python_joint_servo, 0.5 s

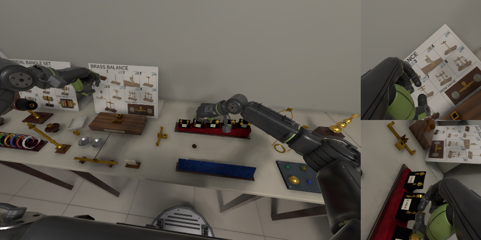R joints 67 35 -72 91 77 -50 -38, 554 -57 75, 35 1 -94, 13 99 6, 0, tips 18 35 107, 19 53 108, 6 44 66, -10 42 59, -21 41 53. L joints 19 80 2 109 78 -55 11, 502 412 270, 37 -7 -93, -91 17 -37, 6, tips 18 -32 106, 18 -63 108, 6 -43 74, -10 -40 66, -22 -40 59. Torso joints 445. Base. Camera 102 11 554, 68 7 -73, 11 -99 0
right.servo_j([1.162, 0.614, -1.254, 1.596, 1.351, -0.872, -0.671])
right.gripper.move(0.000)
right.move_thumb(0.018, 0.035, 0.107)
right.move_index(0.019, 0.053, 0.108)
right.move_middle(0.006, 0.044, 0.066)
right.move_ring(-0.010, 0.042, 0.059)
right.move_little(-0.021, 0.041, 0.053)
left.servo_j([0.327, 1.402, 0.037, 1.908, 1.357, -0.953, 0.195])
left.gripper.move(0.006)
left.move_thumb(0.018, -0.032, 0.106)
left.move_index(0.018, -0.063, 0.108)
left.move_middle(0.006, -0.043, 0.074)
left.move_ring(-0.010, -0.040, 0.066)
left.move_little(-0.022, -0.040, 0.059)
torso.move(0.445)
base.move(0.000, 0.000, 0.000)

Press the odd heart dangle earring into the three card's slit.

right.servo_j([1.161, 0.611, -1.254, 1.587, 1.354, -0.871, -0.679])
right.move_thumb(0.018, 0.038, 0.105)
right.move_index(0.020, 0.049, 0.106)
right.move_ring(-0.011, 0.042, 0.059)
left.move_thumb(0.017, -0.032, 0.106)
left.move_index(0.018, -0.062, 0.108)
left.move_middle(0.006, -0.043, 0.073)
left.move_ring(-0.010, -0.040, 0.065)
left.move_little(-0.021, -0.039, 0.058)
